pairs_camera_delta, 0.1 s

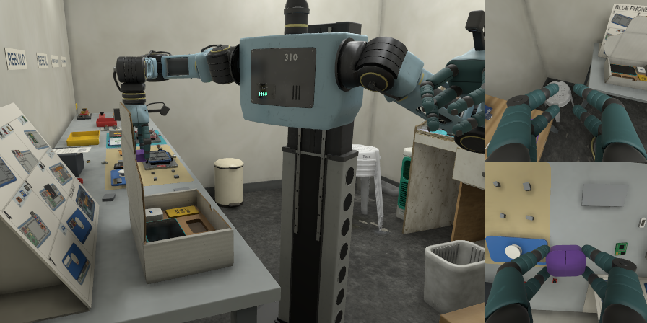R -285 -23 1001, 0 97 26, 41 24 -88, 44, tips 19 -30 131, 19 30 131, -19 30 131, -19 -30 131. L 287 -65 520, -67 67 -30, -57 -21 80, 20, tips 19 18 131, 19 -18 131, -19 -18 131, -19 18 131. Base. Camera 1166, 0 -97 -26

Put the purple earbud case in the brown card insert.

R: position x=+44 y=+14 z=-68 rotation rx=-0.5 ry=+0.1 rz=-0.3 grip=-15 thumb thumb_x=+0 thumb_y=+11 thumb_z=-2 index index_x=+0 index_y=-19 index_z=-5 middle middle_x=+0 middle_y=-19 middle_z=-5 ring ring_x=+0 ring_y=+19 ring_z=-5 | L: position x=+0 y=+0 z=+0 rotation rx=+0.0 ry=+0.0 rz=+0.1 grip=-1 thumb thumb_x=+0 thumb_y=+0 thumb_z=-1 index index_x=+0 index_y=+0 index_z=+0 middle middle_x=+0 middle_y=+0 middle_z=+0 ring ring_x=+0 ring_y=+0 ring_z=+0 | base forward=+0 left=+0 turn_left=+0.0
